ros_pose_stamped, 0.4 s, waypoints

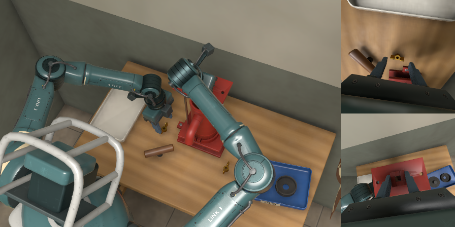R 549 -9 332, 49 8 -87, 17 -99 0, 36. L 493 123 48, 0 -11 -99, 100 6 -1, 57. Base. Camera -92 -484 1532, 36 35 -86, 58 -81 -9
right_pose: {position: {x: 0.5486, y: -0.0089, z: 0.3317}, orientation: {x: -0.964, y: -0.081, z: -0.254, w: 0.020}}
right_gripper: {position: 0.0359}
left_pose: {position: {x: 0.4930, y: 0.1231, z: 0.0478}, orientation: {x: 0.684, y: 0.727, z: -0.040, w: 0.036}}
left_gripper: {position: 0.0573}
base: {forward: 0.0000, left: 0.0000, turn_left: 0.000}

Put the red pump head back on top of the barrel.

right_pose: {position: {x: 0.5473, y: -0.0091, z: 0.3239}, orientation: {x: -0.963, y: -0.081, z: -0.255, w: 0.020}}
right_gripper: {position: 0.0000}
left_pose: {position: {x: 0.4928, y: 0.1231, z: 0.0482}, orientation: {x: 0.684, y: 0.727, z: -0.040, w: 0.037}}
base: {forward: -0.0001, left: 0.0000, turn_left: 0.000}
